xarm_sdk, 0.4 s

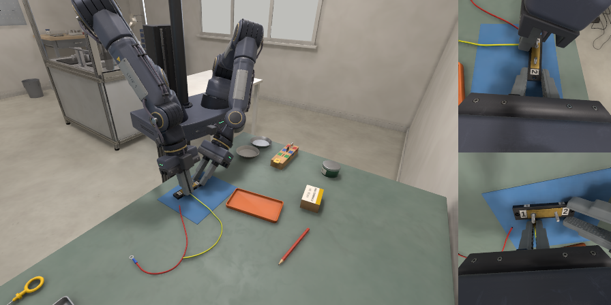R 460 -340 26, 29 2 -96, -7 100 0, 5. L 436 -278 20, 3 -74 -67, -100 -4 0, 24. Camera 934 -650 489, -60 61 -51, 70 71 2
right.set_servo_cartesian([459.5, -339.8, 26.4, -179.9, 16.9, -176.2])
right.set_gripper_position(35)
left.set_servo_cartesian([436.3, -277.5, 19.7, -180.0, -47.8, -87.7])
left.set_gripper_position(185)

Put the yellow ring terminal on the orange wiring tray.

right.set_servo_cartesian([459.5, -340.4, 40.3, -179.8, 17.0, -176.2])
right.set_gripper_position(0)
left.set_servo_cartesian([436.2, -277.5, 19.7, -179.9, -47.8, -87.7])
left.set_gripper_position(0)
